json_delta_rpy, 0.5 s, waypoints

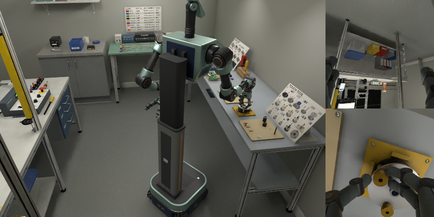R 515 -256 927, 0 -1 -100, 33 94 0, 25, tips 0 -21 145, 12 20 146, -12 20 146. L -28 298 882, -76 10 -65, -14 -99 0, 126, tips 0 75 145, 12 -74 147, -12 -74 147. Base. Camera -1138 -912 1964, 60 59 -54, 69 -72 -1

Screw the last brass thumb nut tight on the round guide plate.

{"right": {"position": {"x": 1.5, "y": 0.3, "z": 0.2}, "rotation": {"roll": 0.0, "pitch": 0.2, "yaw": 66.3}, "grip": 0.19, "thumb": {"thumb_x": 0.0, "thumb_y": 0.5, "thumb_z": 0.1}, "index": {"index_x": 0.0, "index_y": -1.6, "index_z": 0.0}, "middle": {"middle_x": 0.0, "middle_y": -0.2, "middle_z": 0.8}}, "left": {"position": {"x": 0.1, "y": 0.1, "z": 0.0}}, "base": {"forward": -0.1, "left": -0.1, "turn_left": 0.0}}
